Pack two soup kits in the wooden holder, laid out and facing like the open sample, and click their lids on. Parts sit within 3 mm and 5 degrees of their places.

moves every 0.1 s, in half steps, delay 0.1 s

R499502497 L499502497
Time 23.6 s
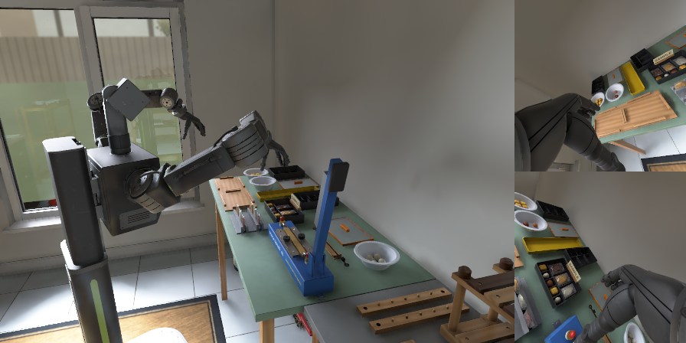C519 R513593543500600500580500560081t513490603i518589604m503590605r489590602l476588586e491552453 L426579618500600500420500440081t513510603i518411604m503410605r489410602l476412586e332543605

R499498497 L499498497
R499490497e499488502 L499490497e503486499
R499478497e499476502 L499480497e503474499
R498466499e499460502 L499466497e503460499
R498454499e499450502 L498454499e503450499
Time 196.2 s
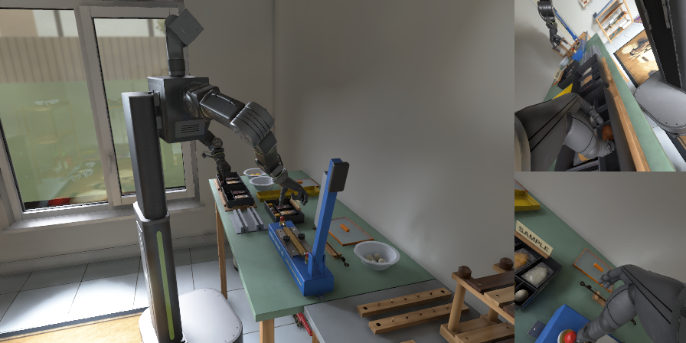C519 R531627534500600500599500517074t513496605i520583606m506583605r491534555l482533550e496541469 L449653671501600500450500586018t512482605i512439606m505464560r492466553l482467548e385560694

Lm500500502
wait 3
L498494499
L498482499
L503462503
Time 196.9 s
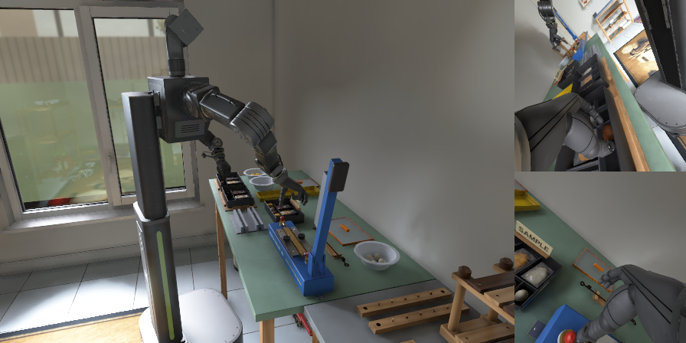C519 R531627534500600500599500517074t513496605i520583606m506583605r491534555l482533550e496541469 L449653671501600500449500586018t512482605i512438606m505464562r492466555l482467550e385560694

L511446506
L518440510499500502500e496464511
L522448511e501468511
L520464511
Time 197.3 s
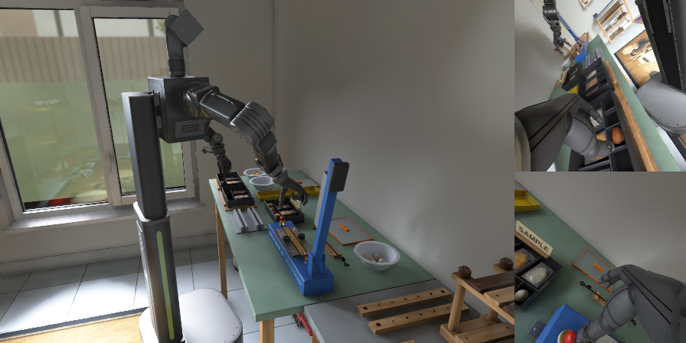C519 R531627534500600500599500517074t513496605i520583606m506583605r491534555l482533550e496541469 L451645672501600501449500586018t512482605i512438606m505464562r492466555l482467550e384556695

hold
hold
L500500500498500499500
hold
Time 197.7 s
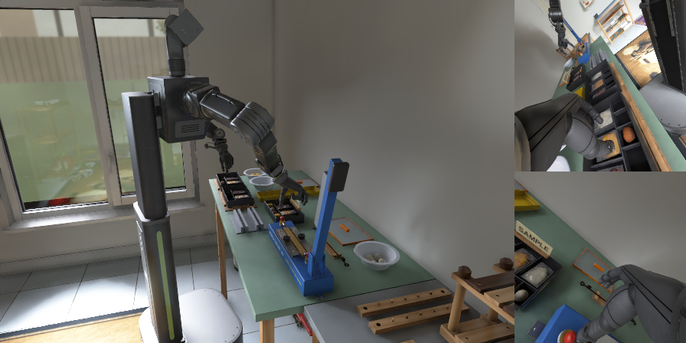C519 R531627534500600500599500517074t513496605i520583606m506583605r491534555l482533550e496541469 L453641674500600500450500586018t512482605i512438606m505464562r492466555l482467550e385554696

hold
hold
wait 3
L498502499502496501500t500494500i500507500
L498502499501490503500t501489500i501512500
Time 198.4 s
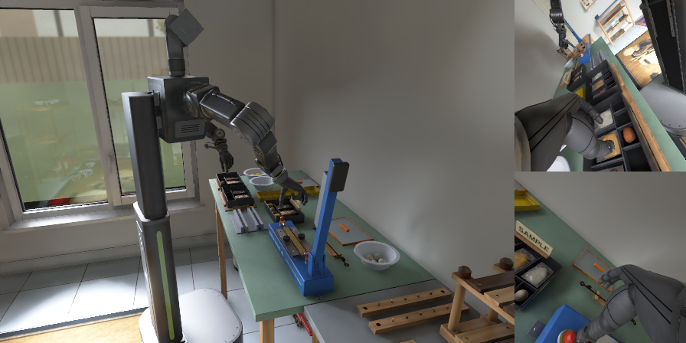C519 R531627534500600500599500517074t513496605i520583606m506583605r491534555l482533550e496541469 L453641674500600500450500586018t512482605i512438606m505464562r492466555l482467550e385554696

L499504497501482503500t501495499i501506499m500500499r500500499l501500499
L497504497503476505500t500499500i500503500m500499500r500500501l501500500
L497506497503468505500t500497500i500503500
L497508497504462508500t500496499i500505499m500500499r500499500l500500499
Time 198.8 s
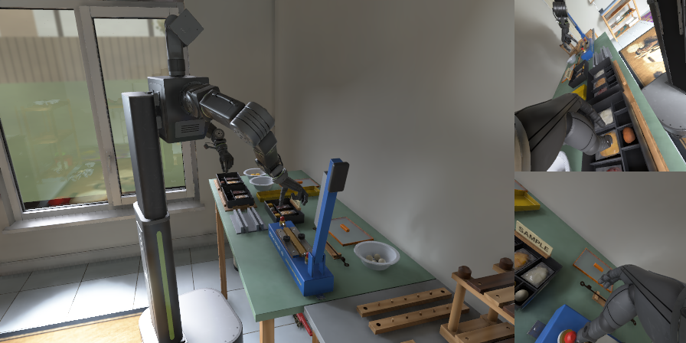C519 R531627534500600500599500517074t513496605i520583606m506583605r491534555l482533550e496541469 L453641673498600500443499582007t513475604i513447605m505463562r492467555l482467550e384554696

L497508497504458508500t500499500i500503500m500500501l499500500
L495508496506456508500t500499499i500502499
L495508496506454508500t500497499i501503499m500500499r500500499l500500499
L497508497504452508500t500501500i500501500m499500500r500501501l501500500
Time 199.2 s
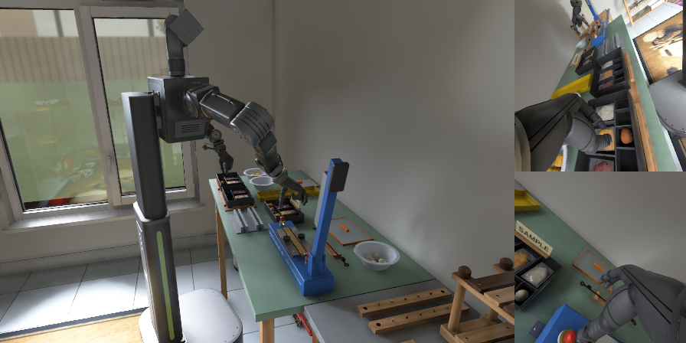C519 R531627534500600500599500517074t513496605i520583606m506583605r491534555l482533550e496541469 L453642673493600502427494568004t513473604i513450605m506463562r492466555l482467550e382553696

L497508497504452508500t500498500i500502500m500500499r500500499
L497508495504452508500m500500498r500500498l500500499
L497508497504452508500i500502499m500500497
L497508495504452508500t500501500i500499500m500500501r500500501l500500501
